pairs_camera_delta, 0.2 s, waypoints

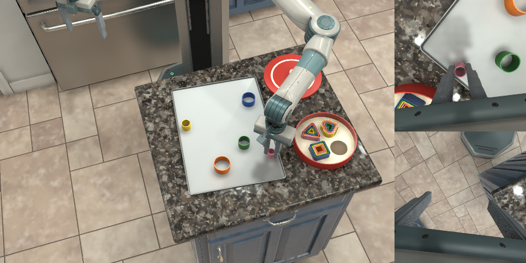R -406 -371 1738, 6 53 84, 94 25 -22, 128. L 260 71 1655, 6 53 84, -88 -38 30, 25. Base. Camera 1481, -6 -53 -84

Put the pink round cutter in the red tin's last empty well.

R: rotation rx=-0.1 ry=+0.0 rz=+0.0 | L: position x=+0 y=-3 z=-4 rotation rx=-0.1 ry=+0.0 rz=+0.0 grip=-5 | base forward=+0 left=+0 turn_left=+0.0
